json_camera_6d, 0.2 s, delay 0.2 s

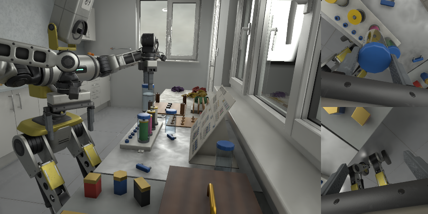R -270 73 664, -3 97 24, -72 14 -68, 110. L -59 -98 1032, -2 97 24, 36 23 -90, 58. Base. Camera 420, 3 -97 -24
{"right": {"position": [-0.270, 0.073, 0.664], "rotation": [0.690, 0.197, -0.697, -0.723, 0.145, -0.675], "gripper": 0.110}, "left": {"position": [-0.059, -0.098, 1.032], "rotation": [0.932, -0.066, 0.355, 0.361, 0.232, -0.903], "gripper": 0.058}, "base": [0.000, 0.000, 0.000]}

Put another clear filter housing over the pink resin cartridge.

{"right": {"position": [-0.270, 0.073, 0.664], "rotation": [0.690, 0.197, -0.697, -0.723, 0.145, -0.675], "gripper": 0.110}, "left": {"position": [-0.058, -0.070, 1.039], "rotation": [0.932, -0.057, 0.357, 0.361, 0.232, -0.903], "gripper": 0.048}, "base": [0.000, 0.000, 0.000]}
